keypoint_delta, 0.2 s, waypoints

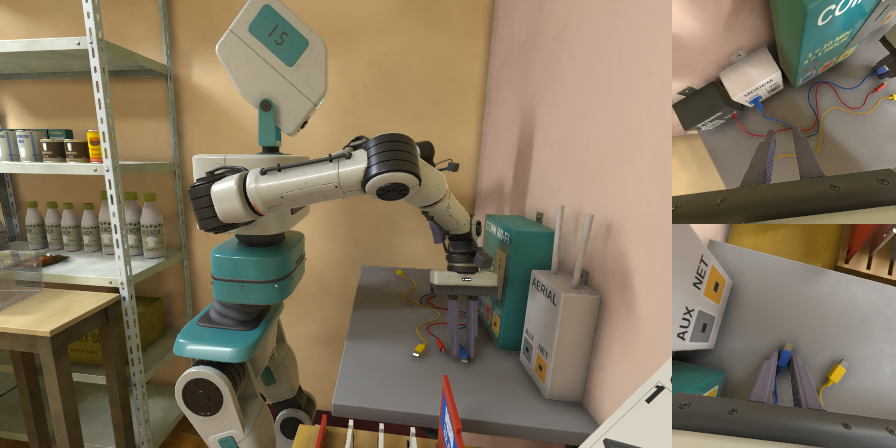R 273 402 634, -1 97 -26, -100 0 5, 21. L 310 237 956, 24 96 -14, -51 0 -86, 28. Base. Camera 416, 0 20 98, 100 -1 0

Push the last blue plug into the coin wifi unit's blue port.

R492503513508492477499492473 L479467492477504505490504496 B500500500
